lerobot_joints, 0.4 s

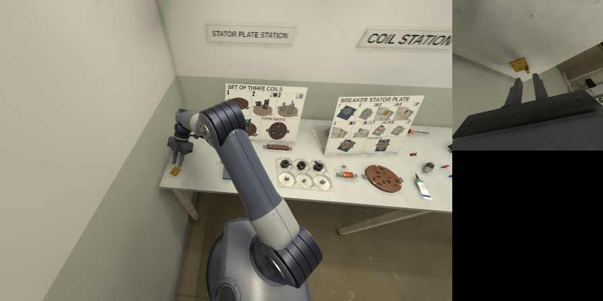R joints -41 60 56 31 83 54, 384 435 914, -54 21 -82, -38 -92 1, 24. Torso joints 513. Base. Head 6 53. Camera 15 162 1531, 60 6 -80, 10 -100 0
{"j1.pos": -41.1, "j2.pos": 60.2, "j3.pos": 56.4, "j4.pos": 31.2, "j5.pos": 82.6, "j6.pos": 54.1, "grip.pos": 22, "t1.pos": 512.9, "forward.pos": 0.0, "left.pos": 0.0, "turn_left.pos": 0.0, "pan.pos": 5.6, "tilt.pos": 52.6}

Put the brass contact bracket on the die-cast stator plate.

{"j1.pos": -42.7, "j2.pos": 60.7, "j3.pos": 59.0, "j4.pos": 32.0, "j5.pos": 79.7, "j6.pos": 52.5, "grip.pos": 22, "t1.pos": 512.9, "forward.pos": 0.0, "left.pos": 0.0, "turn_left.pos": 0.0, "pan.pos": 5.5, "tilt.pos": 52.6}
